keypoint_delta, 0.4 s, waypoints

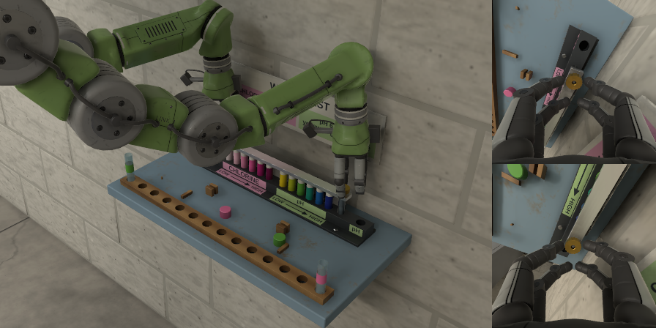R 213 674 973, 11 99 -3, 24 0 97, 28, tips 18 -22 147, 18 22 146, -18 9 143, -18 -10 143. L -42 674 1196, 10 99 -4, 34 0 94, 29, tips 18 22 147, 18 -23 147, -18 -13 144, -18 13 144. Base. Camera 770, 0 54 84, 100 -1 0

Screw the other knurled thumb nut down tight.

R501500503532500536454500510t500501500i500500500m500511503r500490504 L501499503458501515537501531t500500499i500501500m500491502r500508502
